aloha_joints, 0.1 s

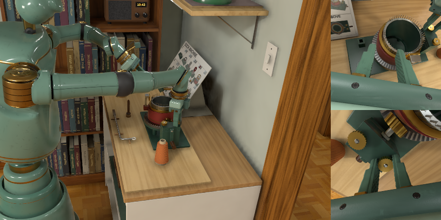R joints 96 -7 -105 30 130 -95 95, 633 -28 129, 0 1 -100, 50 86 1, 23. L joints 85 60 -81 130 62 -72 -102, 531 180 240, 71 -28 -65, -37 -93 0, 35. Torso joints 285. Base. Camera 282 -1269 882, 20 85 -48, 98 -20 6
[1.483, 1.051, -1.407, 2.277, 1.083, -1.252, -1.786, 0.31, 1.677, -0.123, -1.832, 0.518, 2.268, -1.657, 1.659, 0.21, 0.285, 0.000, 0.000, 0.000]

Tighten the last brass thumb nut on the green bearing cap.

[1.486, 1.052, -1.406, 2.280, 1.086, -1.254, -1.786, 0.31, 1.703, -0.136, -1.927, 0.514, 2.354, -1.635, 2.107, 0.00, 0.285, 0.000, 0.000, 0.000]
